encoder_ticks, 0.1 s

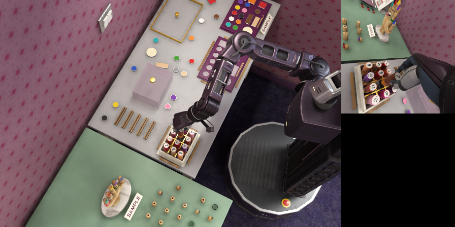R joints 107 6 -104 90 -108 60 -112, 524 133 155, 0 0 -100, 91 42 0, 10, tips 13 23 105, 13 54 106, 5 37 57, -8 34 51, -18 34 46. Torso joints 547. Base. Camera 474 688 1801, 6 -35 -94, -98 -21 2
3262,2118,860,3074,820,2729,777,10,13,23,105,13,54,106,5,37,57,-8,34,51,-18,34,46,547,0,0,2048

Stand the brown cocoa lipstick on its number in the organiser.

3244,2118,847,3084,792,2720,799,0,13,29,104,14,48,104,5,37,57,-8,34,51,-18,34,46,547,0,0,2048
